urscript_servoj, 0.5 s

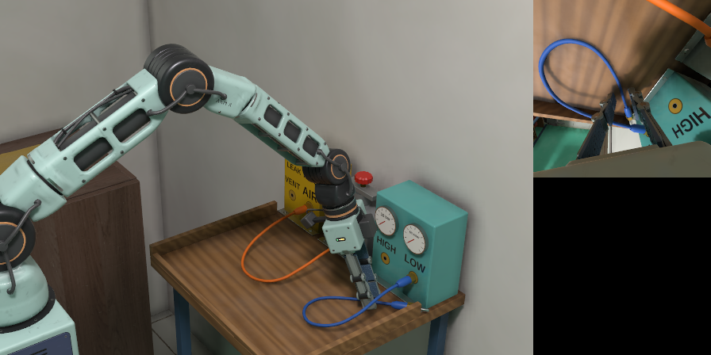R joints 7 54 -1 80 -24 34 63, 668 -159 25, 20 -27 -94, 80 60 0, 30. Torso joints 400. Base. Camera -257 -1127 999, 51 72 -48, 82 -58 0
servoj([0.1269, 0.9464, -0.0221, 1.3949, -0.4133, 0.5918, 1.1073])
rq_move(199)
set_torso([0.400])
set_base([0.000, 0.000, 0.0000])

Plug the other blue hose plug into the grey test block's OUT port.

servoj([0.1267, 0.9492, -0.0229, 1.3939, -0.4138, 0.5877, 1.1071])
rq_move(217)
set_base([0.000, 0.000, -0.0001])
